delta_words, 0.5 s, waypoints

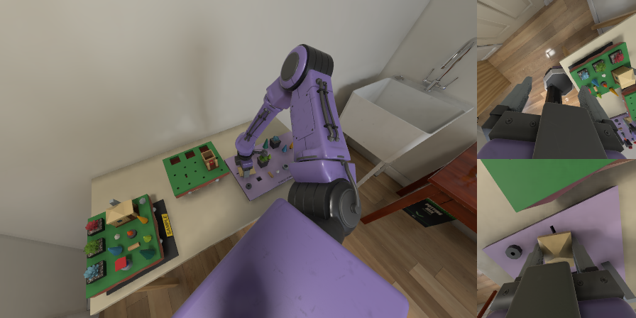R 30 686 445, 0 100 0, -26 0 97, 57. L -523 376 -106, 0 100 0, 26 0 97, 94. Base. Head -45 53. Camera 717, 0 80 60, 100 0 0

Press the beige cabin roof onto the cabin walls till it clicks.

R left 2 up 80 cw 1 close 10 L right 0 B500500500
